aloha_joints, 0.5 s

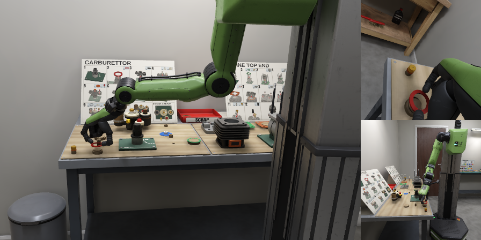R joints -3 18 89 -52 29, 467 -312 26, 0 -1 -100, 92 -39 1, 21, tips 16 21 107, 17 71 108, 6 44 66, -10 41 59. Torso joints 813. Base. Camera 220 719 414, -2 -96 -27, -100 1 4
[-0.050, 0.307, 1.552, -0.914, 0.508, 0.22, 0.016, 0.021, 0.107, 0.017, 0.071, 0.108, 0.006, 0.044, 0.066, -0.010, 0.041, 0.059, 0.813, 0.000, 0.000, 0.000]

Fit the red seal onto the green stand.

[-0.180, 0.454, 1.871, -1.175, 0.766, 0.06, 0.017, 0.029, 0.105, 0.018, 0.062, 0.105, 0.006, 0.045, 0.063, -0.010, 0.042, 0.056, 0.813, 0.000, 0.000, 0.000]
